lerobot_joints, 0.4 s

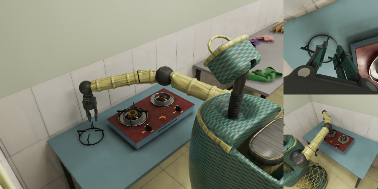R joints 96 -9 77 51 -76 -83 89, 853 284 119, -1 0 -100, -51 -86 1, 28. Torso joints 606. Base. Camera -328 694 1080, 68 -47 -56, -60 -80 -6
{"j1.pos": 96.1, "j2.pos": -8.9, "j3.pos": 77.2, "j4.pos": 51.2, "j5.pos": -76.1, "j6.pos": -83.5, "j7.pos": 89.3, "grip.pos": 25, "t1.pos": 606.2, "forward.pos": 0.0, "left.pos": 0.0, "turn_left.pos": 0.0}

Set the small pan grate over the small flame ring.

{"j1.pos": 94.4, "j2.pos": -10.9, "j3.pos": 76.1, "j4.pos": 48.1, "j5.pos": -77.1, "j6.pos": -82.0, "j7.pos": 93.4, "grip.pos": 25, "t1.pos": 606.8, "forward.pos": 0.0, "left.pos": 0.0, "turn_left.pos": 0.0}
